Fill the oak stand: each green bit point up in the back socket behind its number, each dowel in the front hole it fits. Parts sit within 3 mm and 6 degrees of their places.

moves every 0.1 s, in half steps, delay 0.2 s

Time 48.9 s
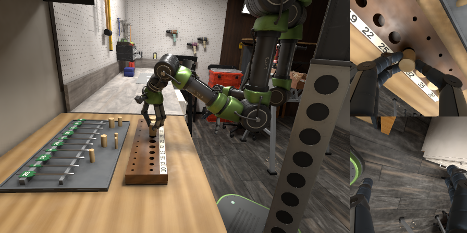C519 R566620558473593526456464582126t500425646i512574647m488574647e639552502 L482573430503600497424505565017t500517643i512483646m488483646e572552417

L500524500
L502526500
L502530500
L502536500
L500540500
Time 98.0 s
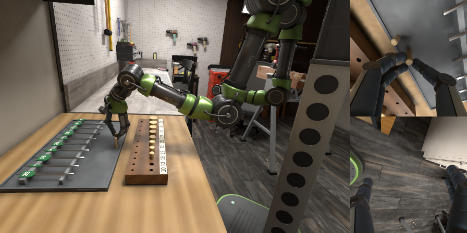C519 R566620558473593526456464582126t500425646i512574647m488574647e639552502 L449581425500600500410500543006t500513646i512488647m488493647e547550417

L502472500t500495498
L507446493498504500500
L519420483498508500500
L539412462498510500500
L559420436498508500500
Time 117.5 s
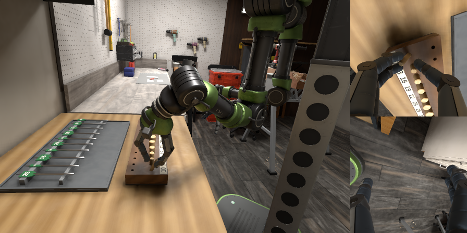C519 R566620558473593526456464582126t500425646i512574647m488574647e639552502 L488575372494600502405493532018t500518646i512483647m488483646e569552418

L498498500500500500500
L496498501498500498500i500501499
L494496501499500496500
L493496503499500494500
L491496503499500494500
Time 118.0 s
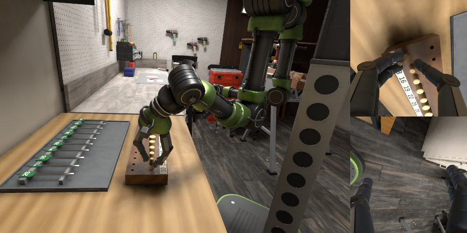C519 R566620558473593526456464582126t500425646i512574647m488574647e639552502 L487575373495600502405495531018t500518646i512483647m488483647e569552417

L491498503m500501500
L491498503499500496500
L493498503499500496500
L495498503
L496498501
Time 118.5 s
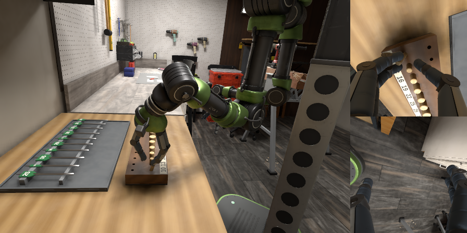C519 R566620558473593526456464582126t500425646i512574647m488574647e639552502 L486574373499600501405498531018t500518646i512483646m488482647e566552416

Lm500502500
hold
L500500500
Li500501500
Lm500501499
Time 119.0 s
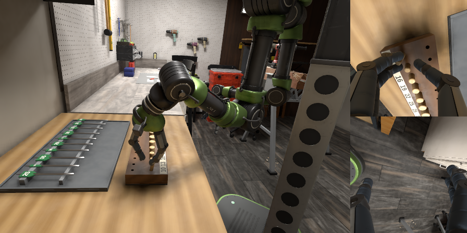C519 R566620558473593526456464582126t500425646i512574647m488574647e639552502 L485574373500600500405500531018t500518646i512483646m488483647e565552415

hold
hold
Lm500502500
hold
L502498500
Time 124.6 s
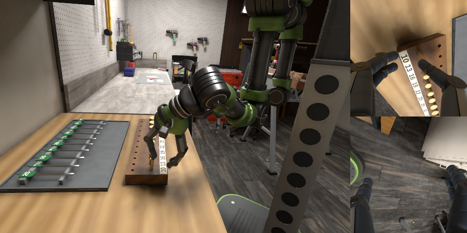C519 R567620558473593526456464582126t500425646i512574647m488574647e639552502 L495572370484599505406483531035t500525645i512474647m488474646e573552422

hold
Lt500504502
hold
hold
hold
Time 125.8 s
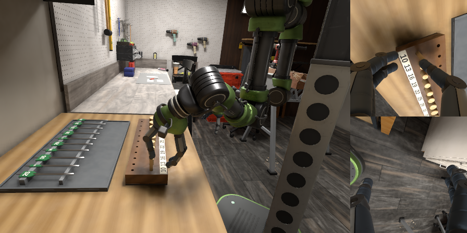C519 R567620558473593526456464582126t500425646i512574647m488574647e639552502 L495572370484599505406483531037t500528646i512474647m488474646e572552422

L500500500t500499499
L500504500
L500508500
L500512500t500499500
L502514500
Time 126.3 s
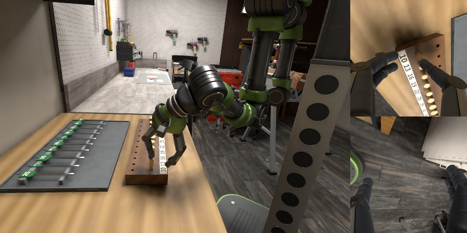C519 R566620558473593526456464582126t500425646i512574647m488574647e639552502 L494572370485599505406484531037t500528646i512474647m488474646e572552421

L502518500
L502522500
L500526500
hold
hold
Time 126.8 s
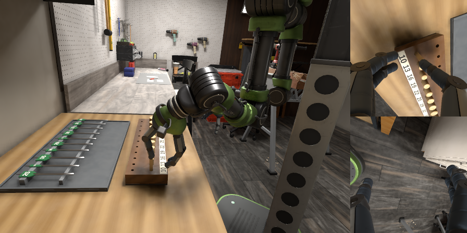C519 R567620558473593526456464582126t500425646i512574647m488574647e639552502 L494572370483598505407482531037t500528645i512474647m488474646e573552422

Lt500497501
Lt500496501
Lt500495501
Lt500494501
Lt500493501
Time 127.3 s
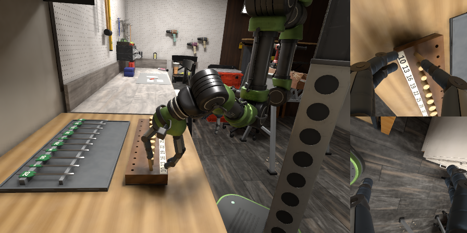C519 R567620558472593526456464582126t500425646i512574647m488574647e639552502 L494573370482598505407481531040t500530645i512474647m488474646e573552422

Lt500493500
L504522499t500492500
L506522499
L508522499t500492499
L508524499t500491499
L508526499
L508528499t500491499
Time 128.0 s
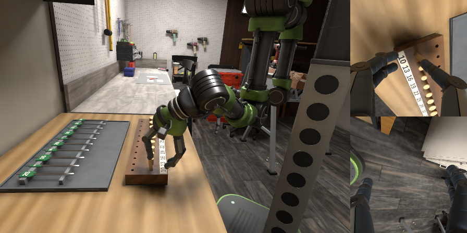C519 R567620558473593526456464582126t500425646i512574647m488574647e639552502 L494573370481598505407481531039t500530646i512474647m488474646e573552422

L506530499t500490499
L506534499
L506534499t500490499
hold
L504530499
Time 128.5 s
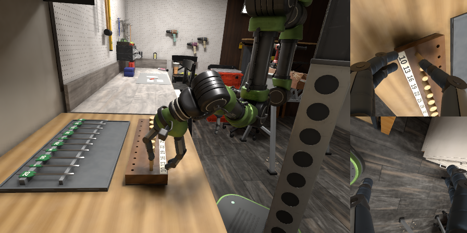C519 R567620558472593526456464582126t500425646i512574647m488574647e639552502 L494574370481598505407480531037t500528645i512474647m488474646e573552423

hold
hold
Lt500495501
Lt500496501
L502528500t500497501
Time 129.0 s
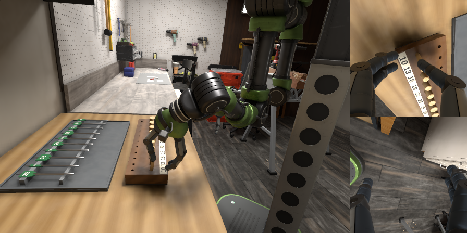C519 R567620558472593526456464582126t500425646i512574647m488574647e639552502 L494574370481598505407481531033t500524645i512474647m488474646e574552423

L500528500t500498501
L500532500
L500536500t500499501
L500540500t500500501
L502540500t500500502
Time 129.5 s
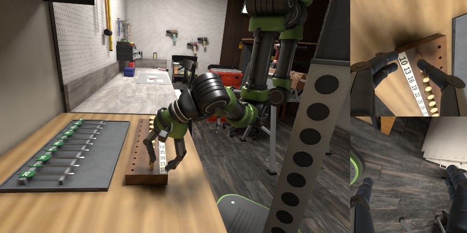C519 R567620558472593526456464582126t500425646i512574647m488574647e639552502 L494575370481598505407481531033t500524645i512474647m488474646e573552423

L502540500t500501502
L504538501
hold
L504532501
L502532500
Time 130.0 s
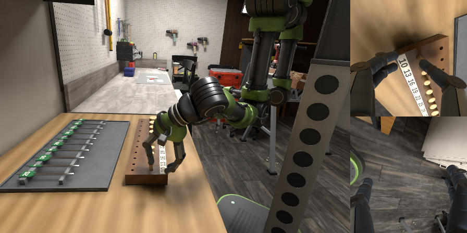C519 R567620558472593526456464582126t500425646i512574647m488574647e639552502 L494577370481598505407480531037t500528646i512474647m488474646e574552424

L502530500
L500524500
L500514500t500496500
L500508500
L500502500
L502502500
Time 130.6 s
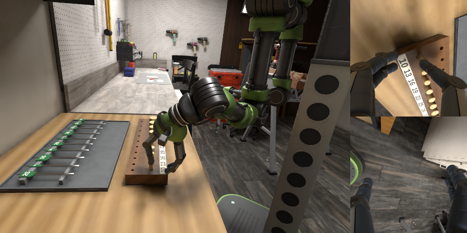C519 R567620558472593526456464582126t500425646i512574647m488574647e639552502 L494577370481598505407481531037t500528646i512474647m488474646e574552424

L502502500
Lt500497500
hold
hold
L498490500498504498500t500492499i500509500m500508500
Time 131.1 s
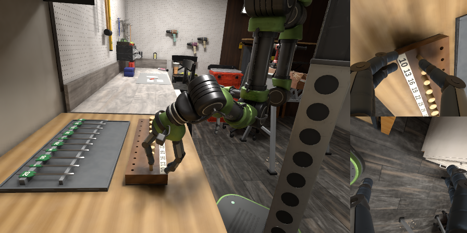C519 R566619558473593526456464582126t500425646i512574647m488574647e639552502 L494577370484599505406483531036t500527646i512474647m488474646e573552423

L490478500499508496500t500493499i500511500m500511500
L467472503497518495500t500493499i500505500m500510500
L445472503495528493500t500495500i500505500m500505500
L424482506493538493500t500497499i500503499
L410490506491544492500t500488495i500512496m500508497
L402498507491546492500t500495499i500504499m500504499
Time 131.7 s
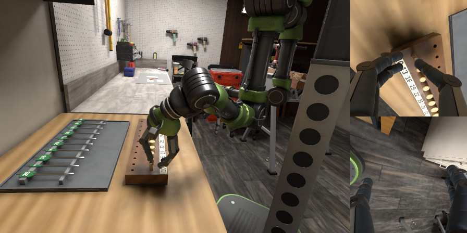C519 R566619558473593526456464582126t500425646i512574647m488574647e639552502 L490573371487599505409486538019t500519645i512482647m488484646e569552418

L398500506491546492500t500488495i500509496m500510496
L395502508491546492500t500502502i500499501m500500501
L394504507491546492500t500506503i500495502m500495502
L393504509489546494500
L391504509489546494500
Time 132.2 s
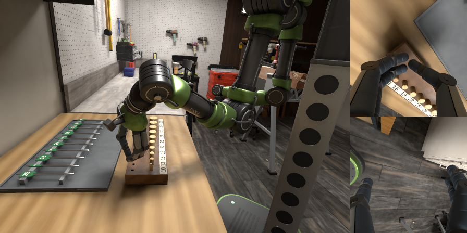C519 R566619558473593526456464582126t500425646i512574647m488574647e639552502 L470572372494600501425495565000t500508642i512492644m488492644e552550406

L389504509489546494500
L387504508489544492500
L387504508489544492500
L385504510487544494500
L385504510487546494500
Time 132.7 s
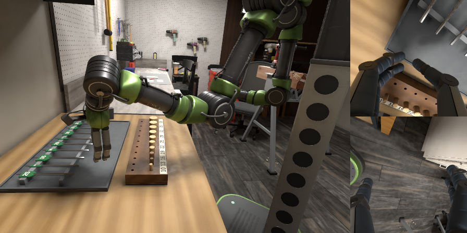C519 R566620558473593526456464582126t500425646i512574647m488574647e639552502 L448574374499600495449504586013t500516645i512485646m488485646e531543398

L383506510487546494500
L389512509489544494500
L401518509488538496500
L430526507490530496500
L457528505492522499500
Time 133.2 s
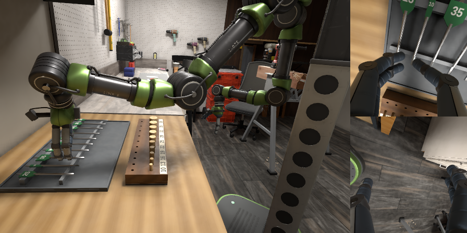C519 R566620558473593526456464582126t500425646i512574647m488574647e639552502 L424576375502599486479514597014t500516645i512485646m488485646e507527395

L481522503
hold
hold
hold
hold
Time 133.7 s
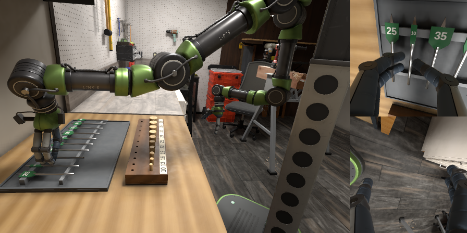C519 R566620558473593526456464582126t500425646i512574647m488574647e639552502 L413581376501598481494519598014t500516645i512485646m488485646e497515395

hold
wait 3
L506510503500498498500
L508522503502496498500
L506528503
L504524503
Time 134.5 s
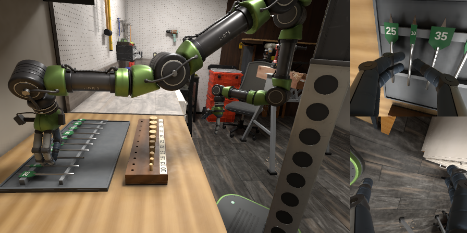C519 R566620558473593526456464582126t500425646i512574647m488574647e639552502 L414582376501598481494519598014t500516645i512485646m488485646e497515395

hold
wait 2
L504498501
hold
hold
Lt500495500i500504500m500504500
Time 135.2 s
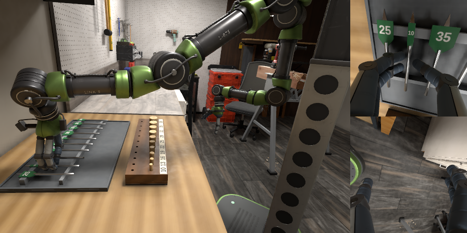C519 R566620558473593526456464582126t500425646i512574647m488574647e639552502 L414586377502598482493518598014t500516645i512485646m488485646e496515395

hold
Lt500495500i500505500m500505500
Lt500495500i500505500m500505500
Lt500499500i500502500m500505500
Lt500497499m500501499
Lt500493497i500505498m500504498
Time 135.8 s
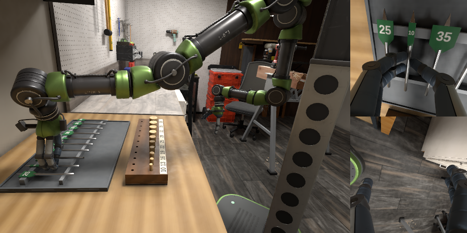C519 R566620558473593526456464582126t500425646i512574647m488574647e639552502 L414586377502598482493518598004t500511646i512489647m488489647e496515395

Lt500489495i500508497m500507497
L504490501500500502500t500489495i500508496m500508497
L508476501499500504500i500509496m500509496
L516464499500500512500
L531458497500502524500
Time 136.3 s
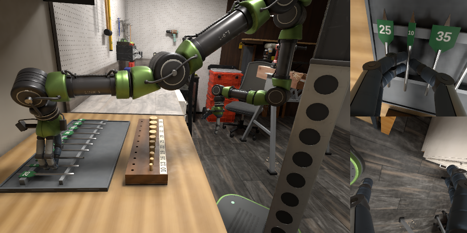C519 R566620558473593526456464582126t500425646i512574647m488574647e639552502 L414585377501598482493518598002t500509645i512490647m488489647e496515395

L549460496501502535500
L565462496501502543500
L573466498502502549500
L578470496502502551500
L578474496500502551500
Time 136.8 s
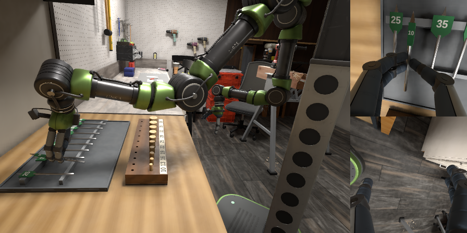C519 R566620558473593526456464582126t500425646i512574647m488574647e639552502 L421578376482597483490516598002t500509645i512490646m488490646e511530397

L578476496500502551500
L578478496500502551500
L578478496500502551500
L578480496498500550500
L576478496498500550500
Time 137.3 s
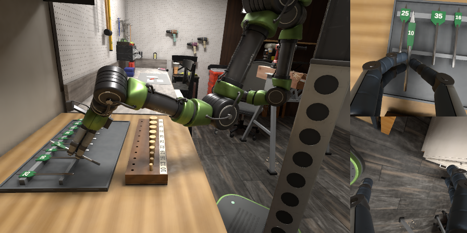C519 R566620558473593526456464582126t500425646i512574647m488574647e639552502 L436573375449584484487511599002t500509645i512490646m488490646e538546403

L576480496498500550500
L576478496498500550500
L576480494498500550500
L576480494498500550500
L574482494496500550500
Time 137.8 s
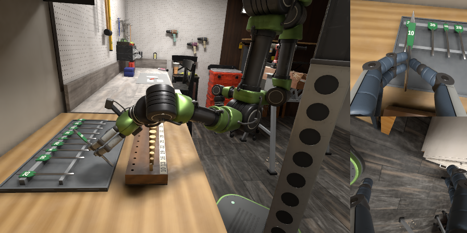C519 R566620558473593526456464582126t500425646i512574647m488574647e639552502 L450568374423562484484506599002t500509645i512490646m488490646e562552413

L574482496496498552500
L574484496496498552500
L574486496496498552500
L572488495494498550500
L568492495493498545500
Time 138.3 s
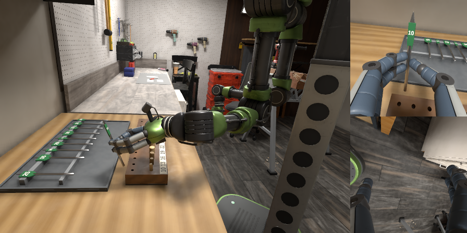C519 R566620558473593526456464582126t500425646i512574647m488574647e639552502 L464564373406531483483502598002t500509645i512490646m488490646e578551427

L555502497494498538500
L539514496495498530500
L523518498497498518500
hold
hold
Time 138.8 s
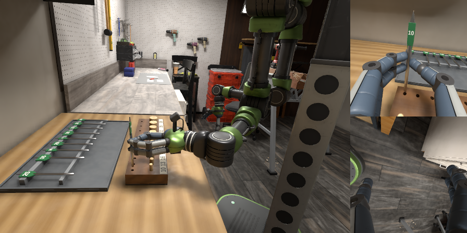C519 R566620558473593526456464582126t500425646i512574647m488574647e639552502 L476564372402503481481500598002t500509645i512490646m488490646e581550436

hold
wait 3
L498500500
hold
hold
hold
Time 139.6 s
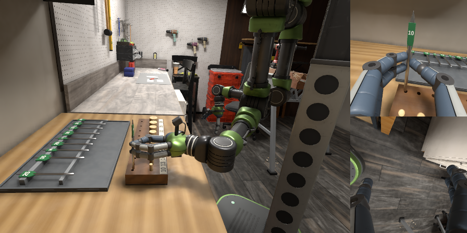C519 R566620558473593526456464582126t500425646i512574647m488574647e639552502 L476565372402501481481500598002t500509645i512490646m488490646e581550436

hold
L500502500502500502500
L500506500
L500510500
L502512500
L502514500
L502514500
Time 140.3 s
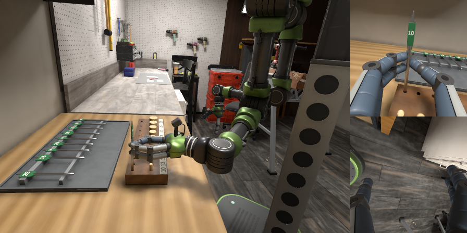C519 R566620558473593526456464582126t500425646i512574647m488574647e639552502 L476566372402500481481500598002t500509645i512490646m488490646e581550436

hold
L502506498
hold
hold
hold
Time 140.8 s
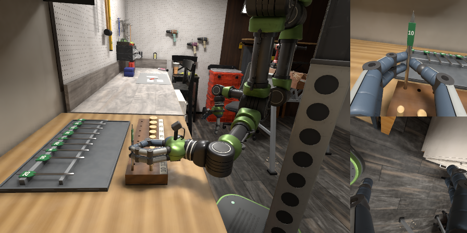C519 R566620558473593526456464582126t500425646i512574647m488574647e639552502 L476568372402500481481500598002t500509645i512490646m488490646e581550436

L500508500497500504500t500492497m500508497
L500518498495498507500t500494498i500507497m500506498
L500522498t500496499i500506498m500505498
L500520498497500506500t500496499i500505498m500504498
L500512498t500497499i500504498m500504499
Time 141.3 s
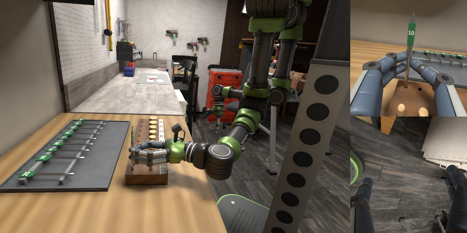C519 R566620558473593526456464582126t500425646i512574647m488574647e639552502 L476570372402498480480501598003t500510645i512490647m488490646e580550435

Lm500503499
hold
Lt500497499i500504499m500502499
Li500503499
hold
Lt500499499i500502499m500501499
Lt500500499i500500499m500501500
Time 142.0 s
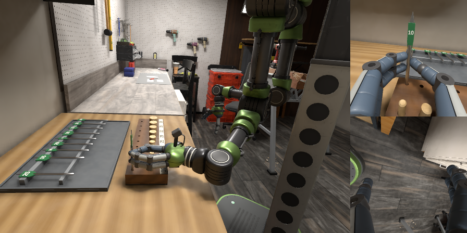C519 R566620558473593526456464582126t500425646i512574647m488574647e639552502 L476572372402496480480501598004t500510646i512490647m488490646e580550434

Lt500501500i500499500m500499500
Lt500503500i500497500m500497500
Lt500504500i500496500m500496500
Lt500504500i500496500m500496500
Lt500503500i500498500m500498500
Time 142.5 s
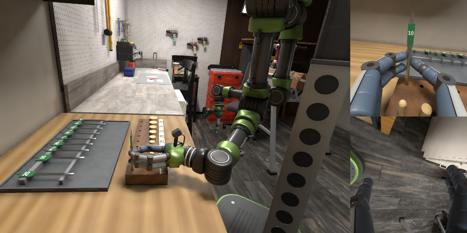C519 R566620558473593526456464582126t500425646i512574647m488574647e639552502 L476572372402496480480501598008t500513646i512488646m488488646e580550434

hold
hold
hold
L517500505
L533500507
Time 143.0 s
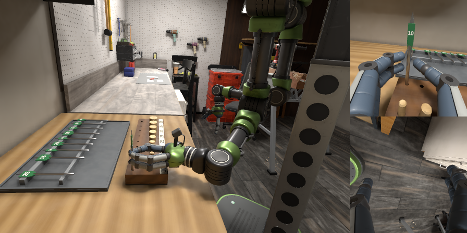C519 R566620558473593526456464582126t500425646i512574647m488574647e639552502 L476572372402496480480501598014t500516646i512485646m488485646e580550434

L541502511501500496500
L537502512499498492500
L523500518501498484500
L509500522500498476500
L494496525499498467500
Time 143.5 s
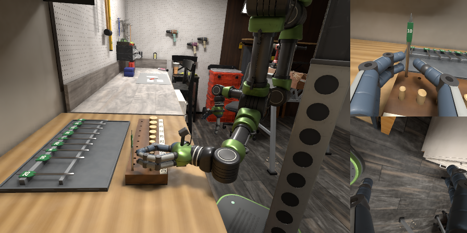C519 R566620558473593526456464582126t500425646i512574647m488574647e639552502 L481573374402498480480502598014t500516646i512485646m488485646e580549438

L483494530498496459500
L472492534499496455500
L463492539502498452500
L452492547504500452500
L441490555504502452500
